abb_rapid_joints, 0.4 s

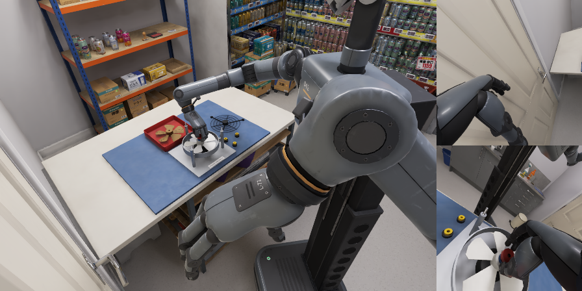R joints 26 61 -30 68 101 -97 -120, 460 -444 130, 1 1 -100, -50 87 0, 36, tips 17 21 123, 26 73 124, 6 73 125, -13 41 67. L joints -5 88 50 121 94 -97 28, 430 416 615, 0 0 -100, -100 0 0, 96, tips 17 13 122, 29 -106 123, 6 -107 125, -18 -107 121. Torso joints 863. Base. Camera 459 601 946, -6 -76 -65, -99 12 -5
T_ROB_R: MoveAbsJ [25.8,60.8,-30.3,68.4,100.5,-96.5,-119.9], vmax, fine, tool0;
T_ROB_R: g_MoveTo 35.7;
T_ROB_R: Set_thumb [16.8,20.6,123.5];
T_ROB_R: Set_index [25.9,73.0,124.2];
T_ROB_R: Set_middle [5.6,72.6,124.5];
T_ROB_R: Set_ring [-13.1,40.5,66.7];
T_ROB_L: MoveAbsJ [-5.1,88.0,50.3,120.7,93.8,-97.5,28.4], vmax, fine, tool0;
T_ROB_L: g_MoveTo 96.0;
T_ROB_L: Set_thumb [16.9,12.7,121.9];
T_ROB_L: Set_index [29.1,-106.0,123.5];
T_ROB_L: Set_middle [5.6,-106.9,124.6];
T_ROB_L: Set_ring [-18.0,-107.0,121.0];
Set_torso [862.9];
Set_base [0.0,0.0,0.0];

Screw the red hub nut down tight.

T_ROB_R: MoveAbsJ [31.2,58.6,-36.2,66.2,95.1,-103.7,-133.6], vmax, fine, tool0;
T_ROB_R: g_MoveTo 29.5;
T_ROB_R: Set_thumb [16.9,20.5,123.5];
T_ROB_R: Set_index [25.7,67.9,125.2];
T_ROB_R: Set_middle [5.6,63.9,124.6];
T_ROB_R: Set_ring [-13.2,40.6,66.3];
T_ROB_L: MoveAbsJ [-5.1,88.0,50.4,120.7,93.9,-97.6,28.4], vmax, fine, tool0;
